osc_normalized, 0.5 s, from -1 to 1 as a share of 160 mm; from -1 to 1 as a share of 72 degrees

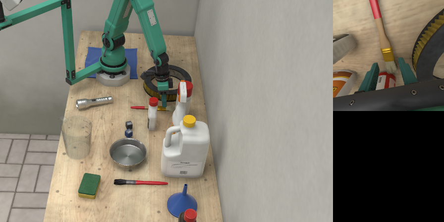R 334 11 47, 19 1 -98, -71 69 -13, 43. Camera 1293 -1175 1362, -46 58 -67, 73 68 9

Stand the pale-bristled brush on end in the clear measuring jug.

[0.015, 0.006, -0.123, 0.000, 0.000, 0.000, 0.22]
